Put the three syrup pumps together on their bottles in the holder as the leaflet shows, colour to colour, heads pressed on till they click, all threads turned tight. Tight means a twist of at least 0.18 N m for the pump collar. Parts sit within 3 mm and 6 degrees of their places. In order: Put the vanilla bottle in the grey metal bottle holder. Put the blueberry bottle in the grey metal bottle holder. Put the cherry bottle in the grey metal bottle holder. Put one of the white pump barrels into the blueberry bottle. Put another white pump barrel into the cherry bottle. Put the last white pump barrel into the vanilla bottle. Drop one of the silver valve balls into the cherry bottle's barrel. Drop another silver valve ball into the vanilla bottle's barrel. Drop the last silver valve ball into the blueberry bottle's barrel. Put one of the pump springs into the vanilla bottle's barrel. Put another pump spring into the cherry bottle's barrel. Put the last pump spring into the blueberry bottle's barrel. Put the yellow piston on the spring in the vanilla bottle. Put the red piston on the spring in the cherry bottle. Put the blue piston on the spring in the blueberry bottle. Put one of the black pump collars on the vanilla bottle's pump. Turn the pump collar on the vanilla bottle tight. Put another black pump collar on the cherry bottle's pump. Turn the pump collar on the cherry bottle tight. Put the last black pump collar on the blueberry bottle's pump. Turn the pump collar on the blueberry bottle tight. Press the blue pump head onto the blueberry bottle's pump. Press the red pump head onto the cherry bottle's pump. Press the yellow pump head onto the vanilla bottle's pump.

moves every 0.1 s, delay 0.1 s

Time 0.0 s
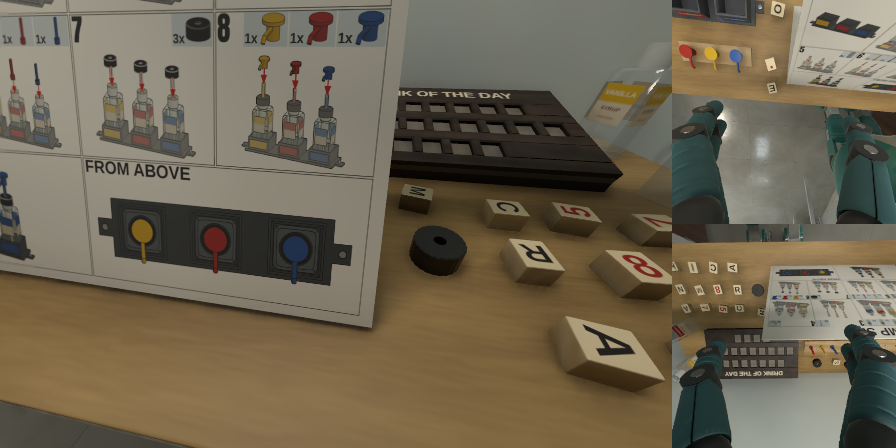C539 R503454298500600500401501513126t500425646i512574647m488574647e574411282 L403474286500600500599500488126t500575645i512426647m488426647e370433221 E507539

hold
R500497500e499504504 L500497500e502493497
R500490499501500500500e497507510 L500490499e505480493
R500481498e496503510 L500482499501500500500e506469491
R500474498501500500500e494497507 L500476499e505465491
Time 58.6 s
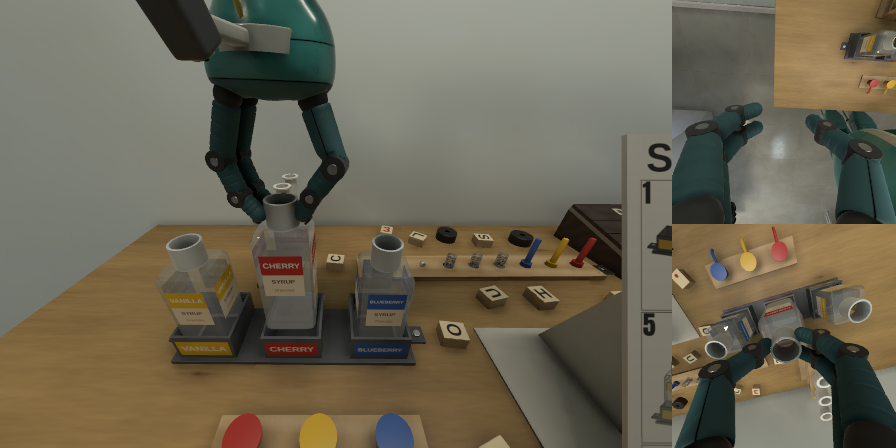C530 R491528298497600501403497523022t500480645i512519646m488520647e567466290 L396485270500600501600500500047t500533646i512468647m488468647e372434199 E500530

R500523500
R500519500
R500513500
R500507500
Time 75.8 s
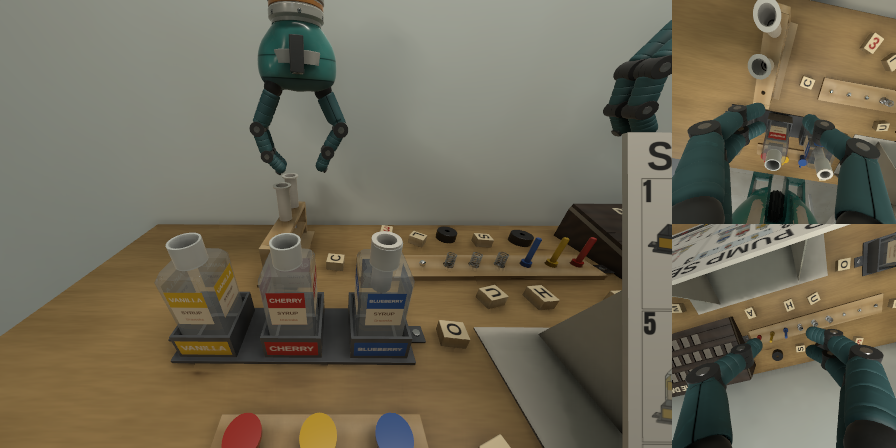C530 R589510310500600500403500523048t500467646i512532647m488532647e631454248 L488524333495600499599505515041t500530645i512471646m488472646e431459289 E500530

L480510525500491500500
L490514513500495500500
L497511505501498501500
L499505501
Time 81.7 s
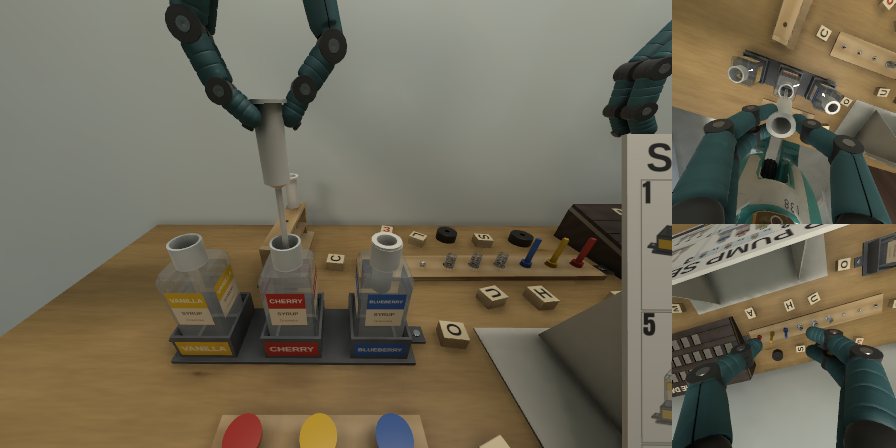C530 R589511310500600500403500523048t500467646i512532647m488532647e631454248 L490507299495600497596506526013t500515645i512485646m488485646e420446284 E500530

L500531500
L500532499
L500531499
L500529500
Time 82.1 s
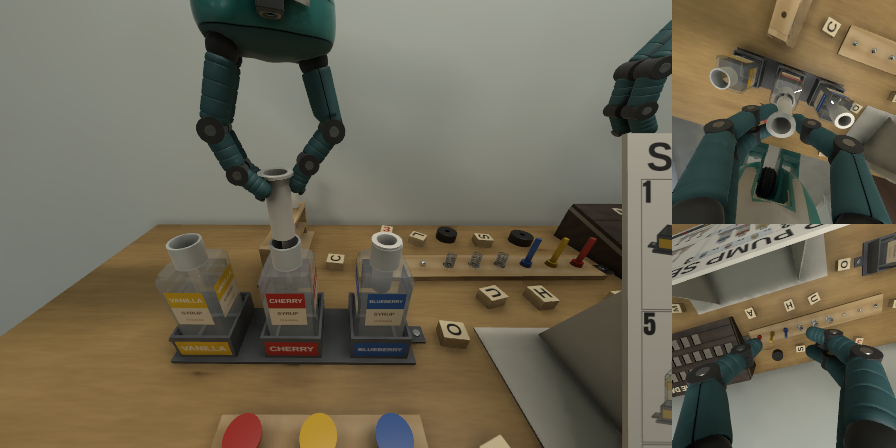C530 R589511310500600500403500523048t500467646i512532647m488532647e631454248 L490521299495600496596506526013t500515645i512485646m488485646e420452286 E500530

L500526500
L500519500
L500513500
L500507500
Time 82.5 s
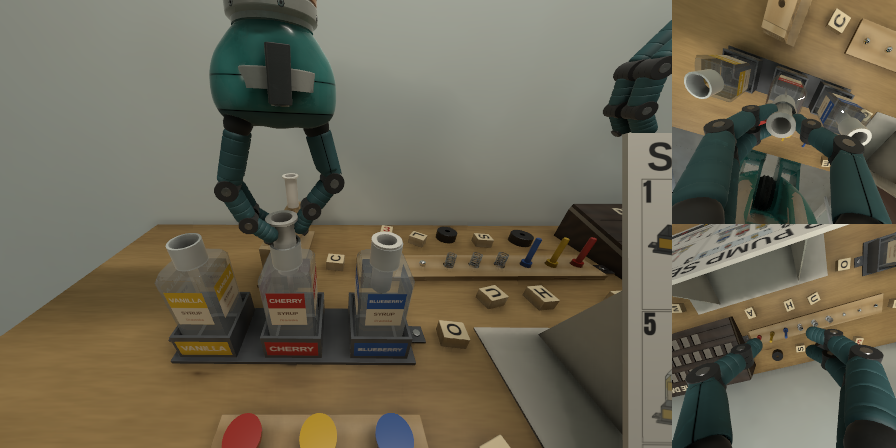C530 R589511310500600500403500523048t500467646i512532647m488532647e631454248 L490531299495600497596506526013t500515645i512485646m488485646e421458287 E500530

L500503500
L500501500
hold
hold
Lt500494498i500505499m500505499
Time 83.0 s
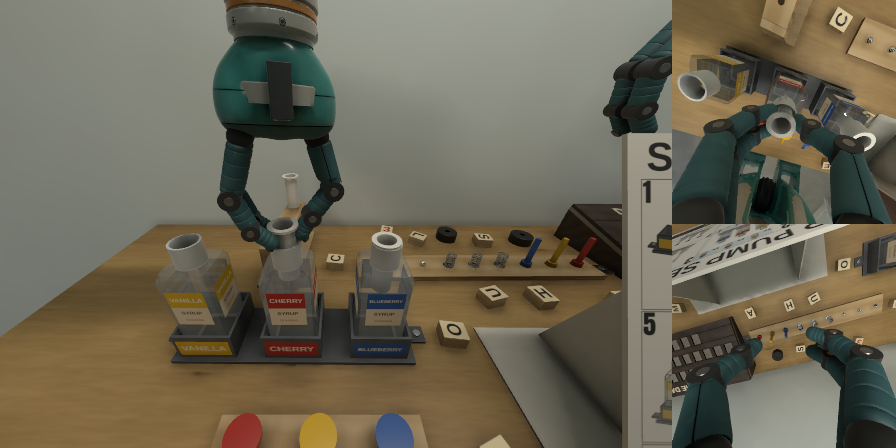C530 R589511310500600500403500523048t500467646i512532647m488532647e631454248 L490533299495600497596506526013t500515645i512485646m488485646e421459287 E500530

Lt500499500i500500501m500500501
Lt500502500i500498500m500498500
Lt500503500i500497500m500497500
Lt500503499i500496499m500496499
Lt500508500i500491500m500492500
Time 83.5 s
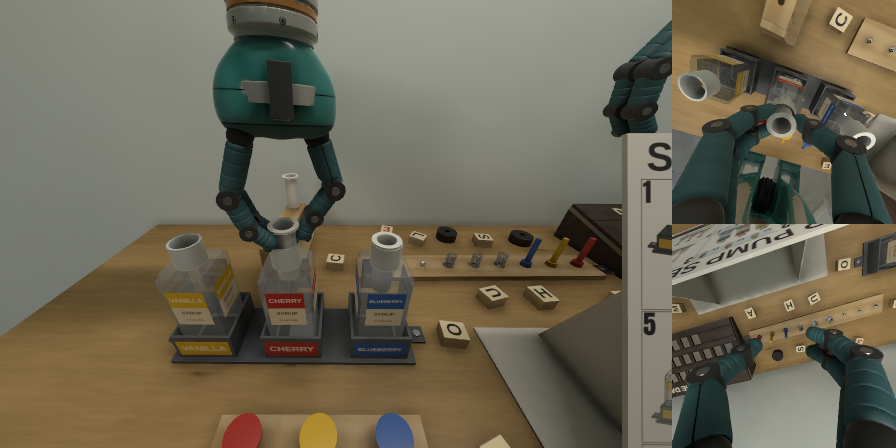C530 R589511310500600500403500523048t500467646i512532647m488532647e631454248 L490533299495600497596506526018t500518645i512483646m488483646e421459287 E500530

Lt500511500i500486500m500487500
Li500491500m500491500
Li500495500
hold
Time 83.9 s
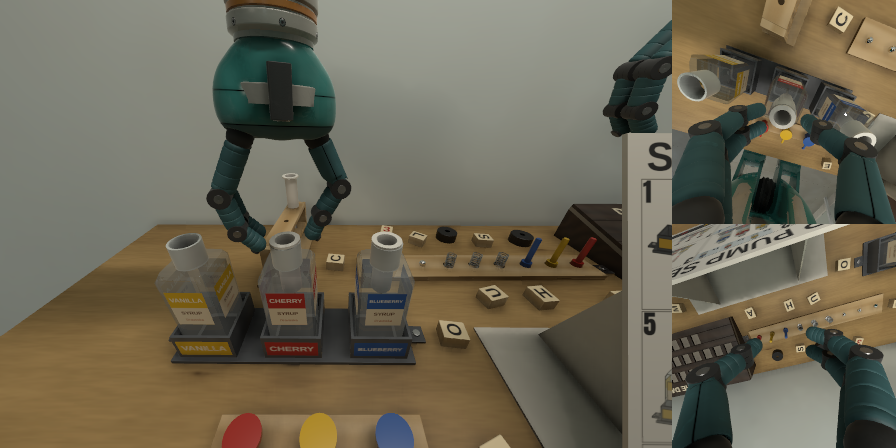C530 R589511310500600500403500523048t500467646i512532647m488532647e631454248 L490533299495600497596506526039t500528645i512472646m488472646e421459287 E500530

hold
hold
L500495500
L500487500500501500500
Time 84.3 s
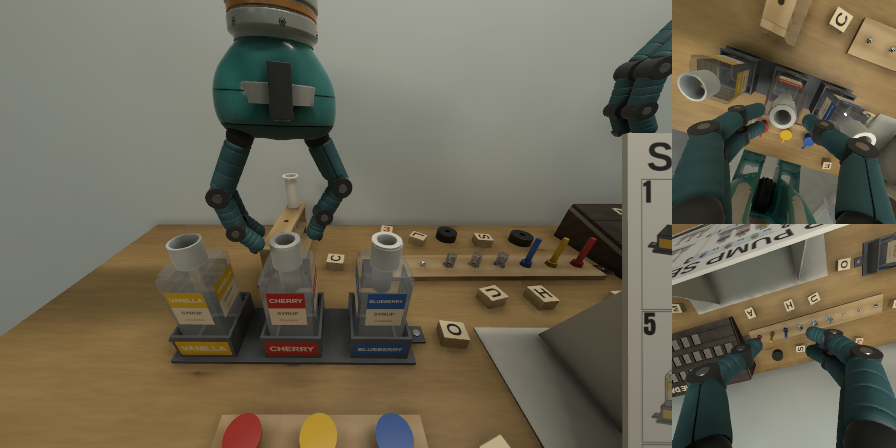C530 R589511310500600500403500523048t500467646i512532647m488532647e631454248 L490533299495600497596506526041t500529645i512472646m488471646e421459287 E500530

L499482510500509500500
L496482526500520500500
L494487540500528499500
L493494548501532499500
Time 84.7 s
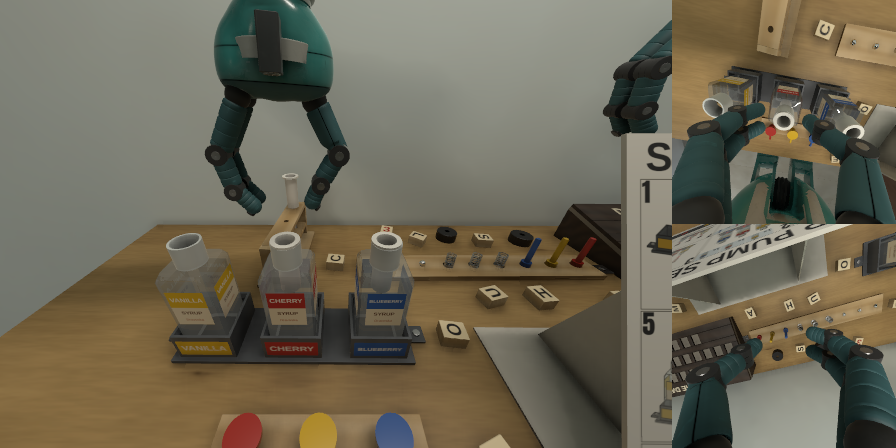C530 R589511310500600500403500523048t500467646i512532647m488532647e631454248 L489525306494600498600506506041t500529645i512472646m488471646e421457287 E500530

L492498551501533500500e510503503
L493499552501534500500e513503504
L493499553501534499500
L492500553501534499500
